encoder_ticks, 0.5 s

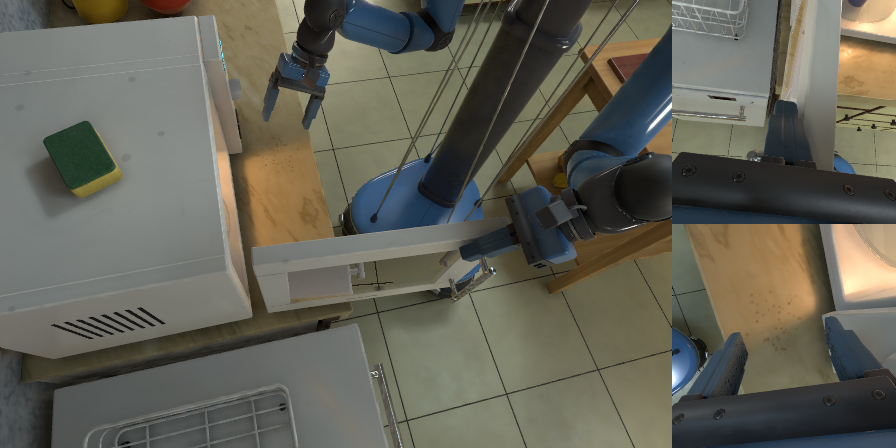R joints 28 -10 132 10 -94 111, 421 -355 64, 49 -6 -87, 60 -70 39, 80. L joints -3 20 121 31 -105 153, 568 78 218, 44 -53 -72, -75 -66 2, 0. Torso joints 772. Camera 873 -10 755, -39 -17 -90, -53 85 7
2372,1936,3551,2166,976,3308,80,2014,2279,3421,2406,848,3787,0,772

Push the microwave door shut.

2584,1926,3562,2313,877,3164,94,1867,2217,3505,2362,853,3851,0,772
